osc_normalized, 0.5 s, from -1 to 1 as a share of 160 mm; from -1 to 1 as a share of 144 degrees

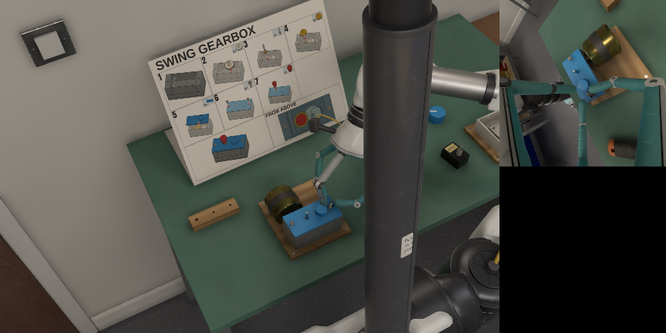R 390 -138 76, -20 48 -85, 34 -78 -52, 25, tips 0 -19 168, 17 9 168, -16 9 167. Base. Camera -141 218 1055, 57 -22 -79, -44 -89 -7

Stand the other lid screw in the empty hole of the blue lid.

[0.018, -0.092, -0.003, -0.132, -0.103, 0.128, 0.71, 0.000, 0.000, 0.000, 0.000, 0.000, 0.000, 0.000, 0.000, 0.000, 0.000, 0.000, 0.000]
